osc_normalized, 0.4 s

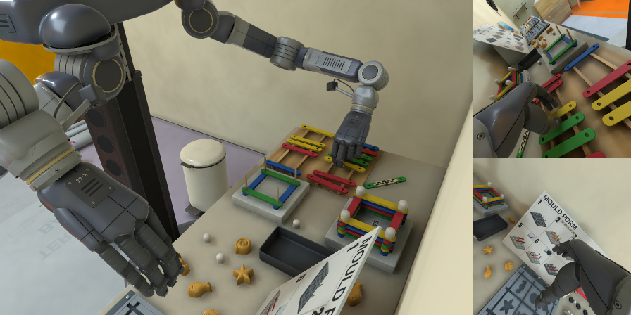R 371 -472 1053, 0 0 -100, 100 0 0, 96, tips 15 -12 123, 21 106 124, 4 106 125, -13 107 122, -28 104 102. L 529 149 815, 0 0 -100, 20 98 0, 19, tips 15 -30 125, 23 -64 126, 6 -64 125, -10 -40 66, -21 -39 59. Base. Camera 629 -660 1397, -38 72 -58, 90 43 -7

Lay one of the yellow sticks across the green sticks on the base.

[0.000, 0.000, 0.000, 0.000, 0.000, 0.000, -1.00, 0.000, 0.000, 0.000, 0.000, 0.000, 0.000, 0.000, 0.000, 0.000, 0.000, 0.000, 0.000, 0.000, 0.000, 0.000, -0.003, -0.013, -0.046, 0.000, 0.000, 0.000, 0.61, 0.000, 0.000, 0.000, 0.000, 0.000, 0.000, 0.000, 0.000, 0.000, 0.000, 0.000, 0.000, 0.000, 0.000, 0.000, 0.000, 0.000, 0.000]
